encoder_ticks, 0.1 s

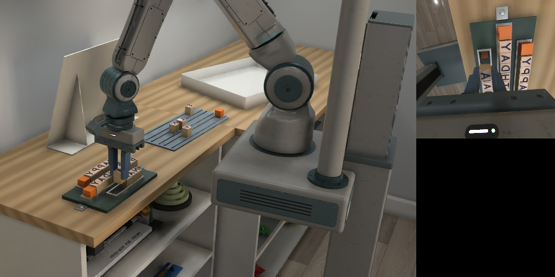R joints -10 34 24 126 -32 25 -23, 409 200 866, 1 0 -100, 99 -13 1, 21. Torso joints 543. Base. Camera -176 1294 1505, 29 -87 -40, -94 -34 5
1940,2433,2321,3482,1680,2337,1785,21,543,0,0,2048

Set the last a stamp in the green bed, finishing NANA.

1921,2454,2297,3483,1662,2312,1801,11,543,0,0,2048
